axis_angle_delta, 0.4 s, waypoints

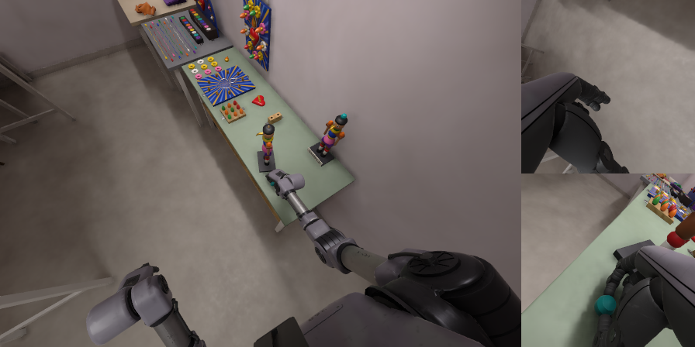R 494 -255 1, -1 9 -100, 99 14 0, 12, tips 15 26 108, 22 62 110, 5 43 74, -11 40 66, -27 37 59. L 276 329 274, -34 28 -90, -93 1 36, 96, tips 15 12 123, 26 -105 124, 5 -106 125, -16 -106 122, -40 -102 103. Base. Head -28 66. Camera 213 -28 935, 36 -19 -91, -47 -88 0

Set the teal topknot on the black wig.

right position: 0.0 0.0 0.6; rotation: 0.00 0.06 1.00 0.3; gripper: 0.0; thumb: 0.1 1.3 -0.4; index: -0.1 -1.0 -0.6; middle: 0.0 0.0 -0.5; ring: 0.0 0.0 -0.5; little: 0.0 0.0 -0.3
left thumb: 0.0 0.0 0.0
